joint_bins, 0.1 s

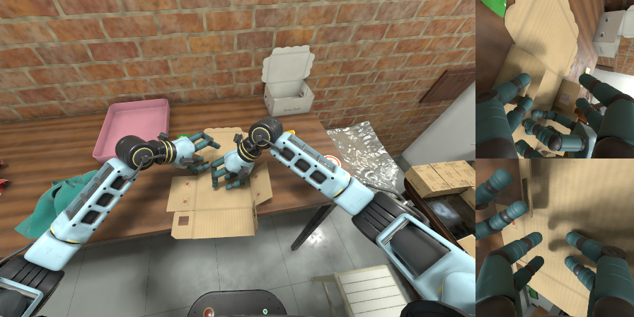R joints 43 19 -52 92 -113 81 -44, 454 34 26, -6 52 -85, 9 -84 -53, 28, tips 19 -23 131, 19 22 131, -19 21 131, -19 -23 131. L joints 20 34 -29 110 -124 57 -18, 529 78 69, 49 -63 -61, 37 -48 79, 60, tips 19 38 131, 19 -38 131, -19 -38 131, -19 38 131. Torso joints 632. Base. Head -2 52. Camera 126 -2 546, 62 -2 -78, -3 -100 0

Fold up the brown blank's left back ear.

128 128 128 128 128 128 128 94 128 128 128 128 128 128 128 128 128 128 128 128 127 127 127 126 127 126 127 137 128 128 128 128 128 128 128 128 128 128 128 128 128 128 128 128 128 128
